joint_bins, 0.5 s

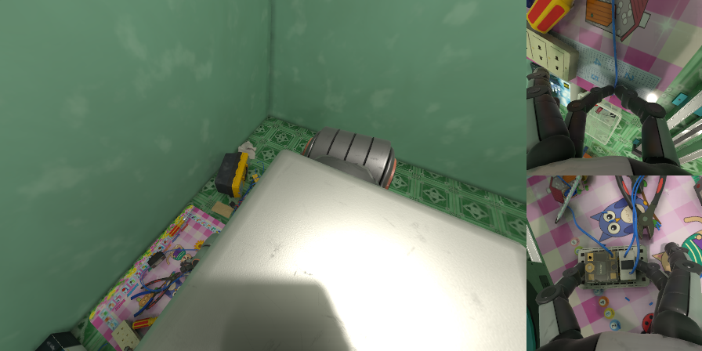R joints -7 -8 -19 78 25 -51 28, 408 -3 296, 24 57 -79, 92 -39 0, 70, tips 0 -50 144, 23 78 145, 0 37 146, -23 82 143. L joints -20 10 -20 90 -14 -50 43, 357 287 290, 36 9 -93, -90 -21 -37, 0, tips 0 9 144, 23 -92 137, 0 -7 146, -23 -91 138. Torso joints 486. Base. Camera 87 -63 1206, 30 -51 -80, -86 -51 0

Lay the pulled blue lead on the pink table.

128 128 128 127 128 129 128 195 128 120 129 128 140 121 128 141 129 128 141 119 127 129 128 131 129 126 127 37 128 132 127 128 125 126 128 127 127 128 125 125 128 128 128 128
